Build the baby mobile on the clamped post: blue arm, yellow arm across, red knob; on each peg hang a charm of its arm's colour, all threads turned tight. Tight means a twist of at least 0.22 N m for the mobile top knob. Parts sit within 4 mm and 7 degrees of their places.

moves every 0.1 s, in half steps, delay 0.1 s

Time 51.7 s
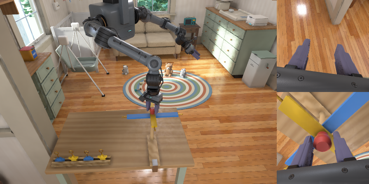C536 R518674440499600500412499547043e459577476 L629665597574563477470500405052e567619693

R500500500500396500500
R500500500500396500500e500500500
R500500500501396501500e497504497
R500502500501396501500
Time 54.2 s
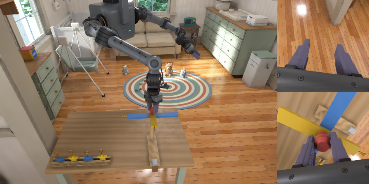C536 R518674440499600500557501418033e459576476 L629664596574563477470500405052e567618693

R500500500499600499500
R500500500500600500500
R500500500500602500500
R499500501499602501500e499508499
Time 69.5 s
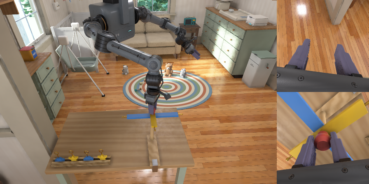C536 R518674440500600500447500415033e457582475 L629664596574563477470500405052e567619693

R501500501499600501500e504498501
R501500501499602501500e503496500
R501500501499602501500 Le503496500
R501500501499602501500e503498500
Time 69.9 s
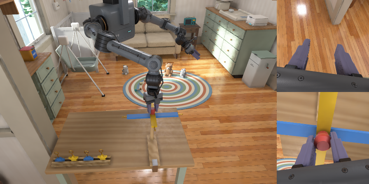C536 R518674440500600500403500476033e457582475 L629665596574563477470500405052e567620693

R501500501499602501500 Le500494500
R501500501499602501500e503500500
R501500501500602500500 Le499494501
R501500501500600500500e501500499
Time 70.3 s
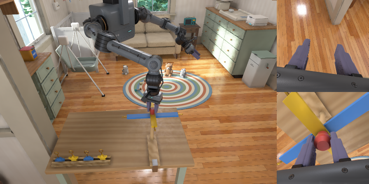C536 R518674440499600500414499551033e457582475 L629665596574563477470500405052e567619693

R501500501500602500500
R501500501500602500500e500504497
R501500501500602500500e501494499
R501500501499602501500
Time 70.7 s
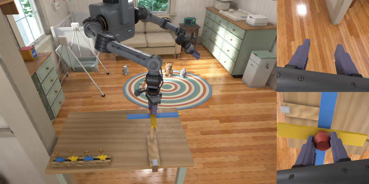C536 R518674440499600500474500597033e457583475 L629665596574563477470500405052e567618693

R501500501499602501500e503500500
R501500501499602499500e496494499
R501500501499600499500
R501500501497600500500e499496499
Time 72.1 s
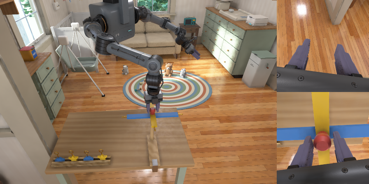C536 R518674441500600500599500516043e457585474 L629664596574563477470500405052e567618693

R500500500500456500500e500486503
R500500500500414500500
R500498500500400500500
R500498500500400500500
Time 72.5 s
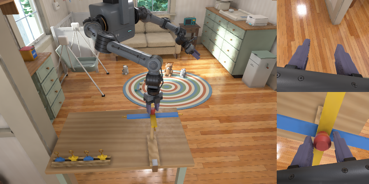C536 R518674441499600500583500555043e457583475 L629664596574563477470500405052e567619693

R500500500500400500500e504480504
R500500500500398500500
R500500500500398500500
R500500500501400501500
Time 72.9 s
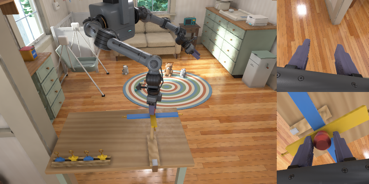C536 R518674440500600500521500598043e458579475 L629664596574563477470500405052e567619693

R500500500501400501500
R500500500500400500500e501494501
R499500499500400500500
R499500499500400500500e500500500
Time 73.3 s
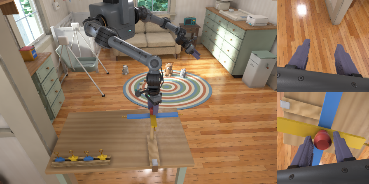C536 R518674441499600500447500585043e459576476 L629664596574563477470500405052e567618693

R501498501501398499500e494506497
R500500500501398499500
R499500499500398500500e501498501
R501498501500398500500e500504500
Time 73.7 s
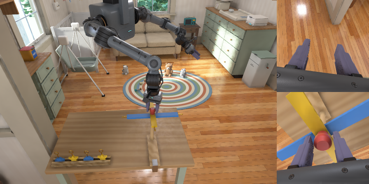C536 R518674440500600500403500523043e458576475 L629664597574563477470500405052e567619693

R501502501500400500500
R500502500500400500500e500496500
R500500500500398500500e499504499
R499500499501398501500e503506500
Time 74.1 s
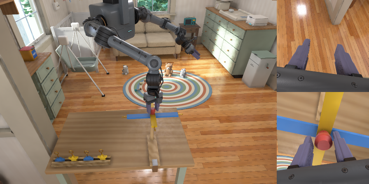C536 R518674440500600500414500448043e459576476 L629664596574563477470500405052e567619693

R500500500501400501500
R500500500500400500500e501498501
R500500500500400500500e493504496
R499500501500398500500
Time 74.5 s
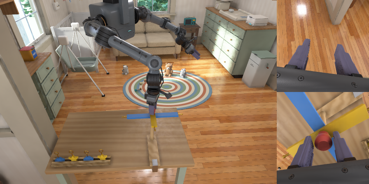C536 R518674440499600500475499403043e459576476 L629664597574563477470500405052e567618693

R500498500501398499500e501500501
R501500499503400500500e497506497
R499502499500400500500
R501500501500402500481e501490501
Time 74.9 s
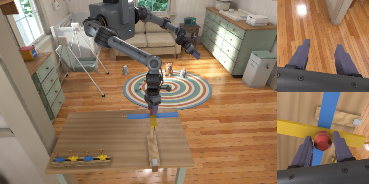C536 R518674440500600500549500413043e459576475 L629665596574563477470500405052e567618693

R501498501500426500500
R500500500500454500500
R499500499500478500500
hold
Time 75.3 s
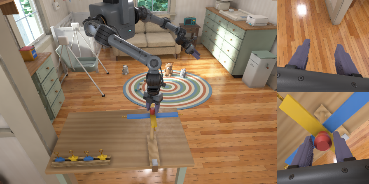C536 R518674440500600500584500445043e459574476 L629664596574563477470500405052e567619693

hold
hold
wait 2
R500500500500540500500
R500500500500578500500
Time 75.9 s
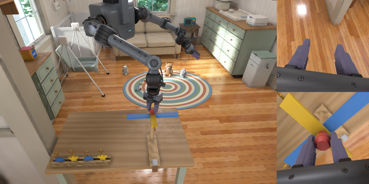C536 R518674440500600500583500444033e459574476 L629664596574563477470500405052e567619693

R500500500500592500500
R500500500500594500500
R500500500500592500500
R500500500500592500500
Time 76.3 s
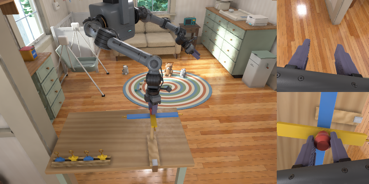C536 R518674440499600500527500404033e458578475 L629664596574563477470500405052e567619693

R500500500500594500500
R500500500500594500500
R500500500500592500500e499506499
R500500500499586501500
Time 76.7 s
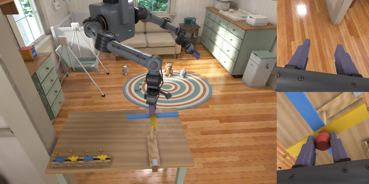C536 R518674440500600500457500410033e457582475 L629664596574563477470500405052e567619693

R501500501499554501500
hold
hold
hold
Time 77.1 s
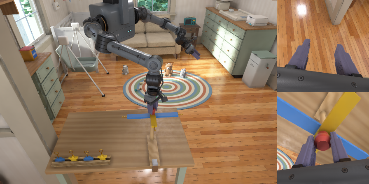C536 R518674440499600500431500428033e457583475 L629664596574563477470500405052e567619693

R500500500500532500500e501490499
R500500500499562501500
R501500501499572501500e503496500
R501500501497572500500 Le500500500
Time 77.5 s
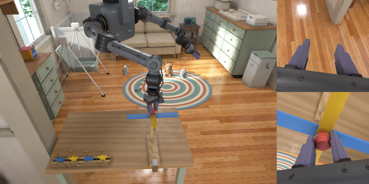C536 R518674440499600500412500452033e458582475 L629664596574563477470500405052e567618693

R501500501497572500500
R501500501500572500500e501498499
R501500501500574500500
R501500501500570500500e501502501
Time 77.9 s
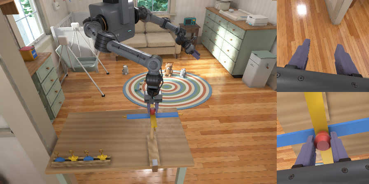C536 R518674440499600500400499499033e457582475 L629664596574563477470500405052e567618693

R501500501500552500500
R501500501500534500500e501496499
R501500501500526500500
R500500500500498500500
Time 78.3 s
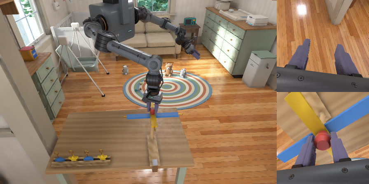C536 R518674440499600500408499540033e457582475 L629664597574563477470500405052e567619693

hold
hold
hold
hold
R500500500500530500500
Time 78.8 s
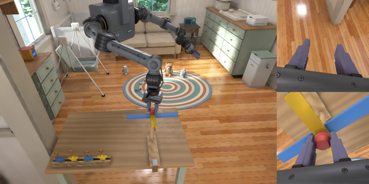C536 R518674441499600500407499537033e457582475 L629664596574563477470500405052e567619693

R500500500500556500500e500504500
R500500500500542500500
R500500500500516500500
hold
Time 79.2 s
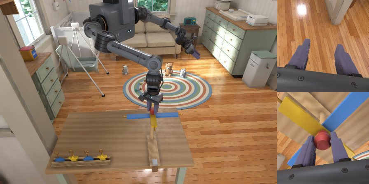C536 R518674441499600500420500560033e457582475 L629664596574563477470500405052e567619693

hold
R500500500500504500517
hold
hold
hold
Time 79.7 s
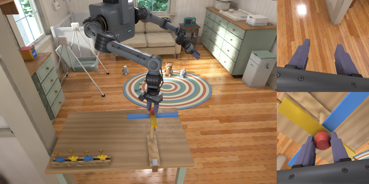C536 R518674441499600500421500561041e457583475 L629664596574563477470500405052e567619693

hold
R500500500500500500500
R500494500
R500486500
R500470500e496476499
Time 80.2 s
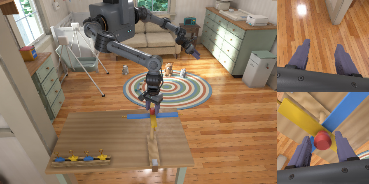C536 R518674441499600500421500561050e457582474 L629664596574563477470500405052e567619693

R500456500e500462503
R500454497e496462501
R500466500
R499480501500478500500
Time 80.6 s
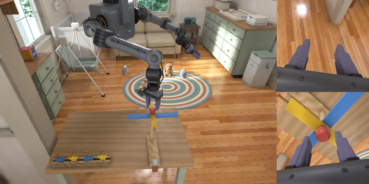C536 R518666440500600500421500561050e456576475 L629664596574563477470500405052e567619693

R500492500500440500500
R500498500501416501500
R501500501501408501500
R500500500500408500500
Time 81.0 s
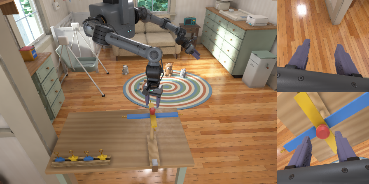C536 R518663440499600500404499527050e456573475 L629664596574563477470500405052e567619693

R499500499500408500500
R500502500500408500500
R503500500500408500500
R500500500500408500500e500498500
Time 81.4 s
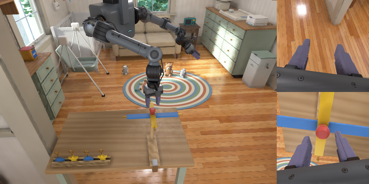C536 R518663440499600499409499458050e457569476 L629664596574563477470500405052e567619693

R500500500500408500500
R499500499501408501500e500502500
R500498500501406501500e503506500
R500500500500428500500
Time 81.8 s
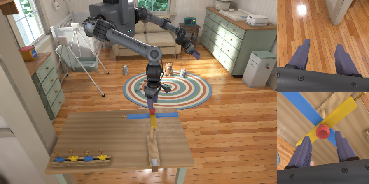C536 R518663440499600499459499409050e457569476 L629664596574563477470500405052e567619693

R500500500500466500500
hold
hold
hold
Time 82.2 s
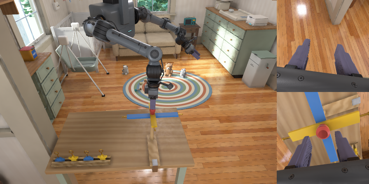C536 R518663440499600499491499400050e457569476 L629664596574563477470500405052e567619693

R493496496497506497522
R484492493494510494500
R473486490490518490500
R466482486486526486500
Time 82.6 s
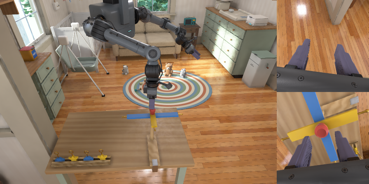C536 R516662440501600497487497401050e454568475 L629664596574563477470500405052e567619693

R456482482484528484500
R449486480483530483500
R445492479483530483500
R439498479484530484500
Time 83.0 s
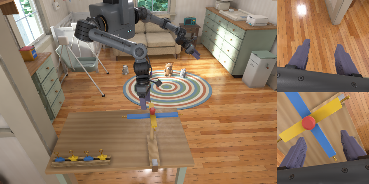C536 R507658436511598484465488407072e434566470 L629664596574563477470500405052e567619693

R433502476484530484500e407530495
R431506473482530484500e404538500
R425512473482530484500
R422514473484528484500
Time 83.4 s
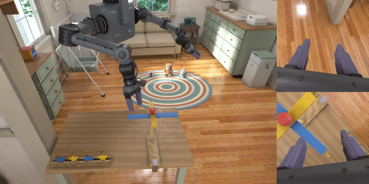C536 R493658431517593468443483420072e413571469 L629664596574563477470500405052e567619693

R421516472484528484500
R418518472483530486500
R415520472482530484500
R415520472483530483500
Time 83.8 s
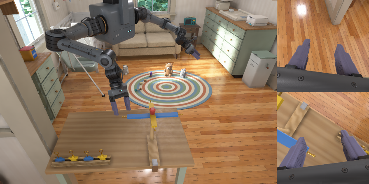C536 R475662425518586452424481437072e393578474 L629664596574563477470500405052e567619693

R412522472484530484500
R412522469482530484500
R411522470482530484500
R412520472483528483500
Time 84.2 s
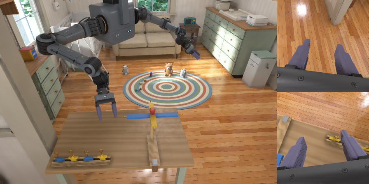C536 R456666418515576437410485459072e377586482 L629664596574563477470500405052e567619693

R414518473483528483500
R414516473483530486500
R418514475483530486500
R425512476483526486500
